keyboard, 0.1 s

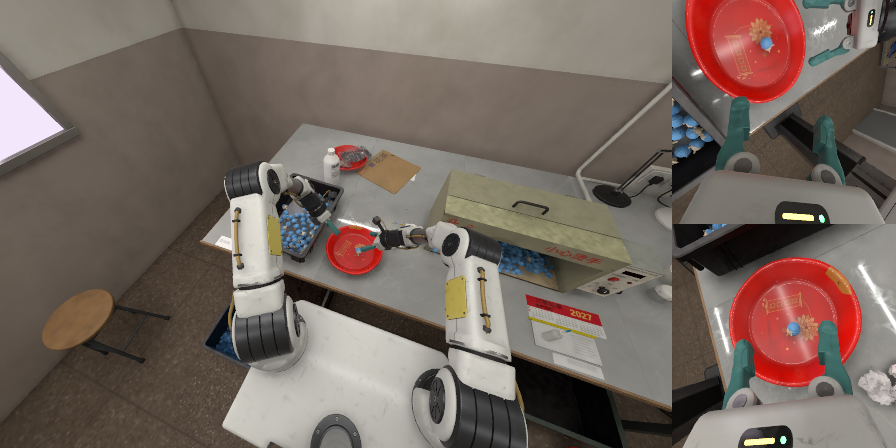R 135 791 504, -60 72 35, 50 0 87, 72. L -15 703 512, 51 84 -21, 43 -45 -78, 72. Camera 1676, 0 80 60, 100 0 0

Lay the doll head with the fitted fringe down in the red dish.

esc
